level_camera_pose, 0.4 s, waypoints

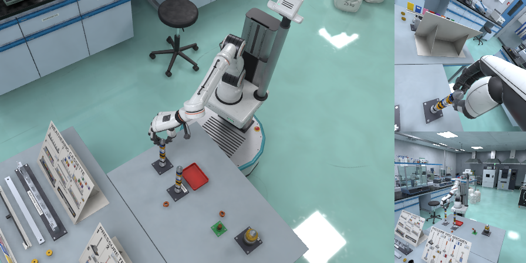R -51 1547 941, -1 100 -2, -99 0 11, 19, tips 18 46 176, 35 85 177, 9 87 178, -15 61 80, -31 60 72. Base. Camera 1805, 6 84 54, 100 -8 0
R487887485499600498401500511019t500500500i500500500m500500500r500500500l500500500 B500500500

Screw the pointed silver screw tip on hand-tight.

R487887485500600500426500568003t512525492i496488496m499485494l501500500
